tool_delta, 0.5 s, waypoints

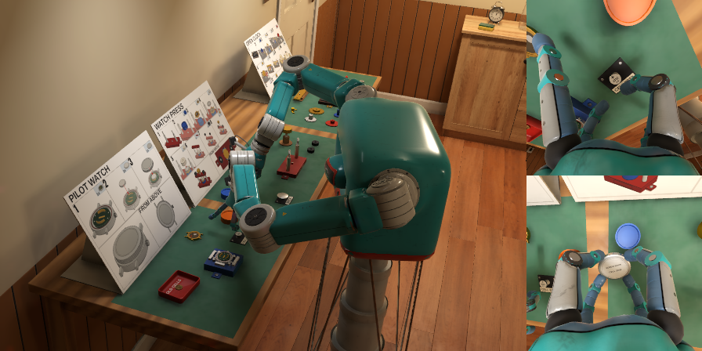R -17 1027 1744, -40 92 -1, 83 36 43, 41, tips 0 -27 123, 27 0 123, 0 28 123, -27 0 123. L -15 1058 1537, 0 100 -1, 32 1 95, 26, tips 0 20 111, 90 0 114, 0 -20 111, -92 0 112. Base. Camera 1108, 3 50 87, 100 -5 0

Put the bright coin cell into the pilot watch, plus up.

R500500500500500500485t500507498i491500497m501491497r508500497 L499503501500500500500t500500500i506500495m500499500r496500496 B500500500
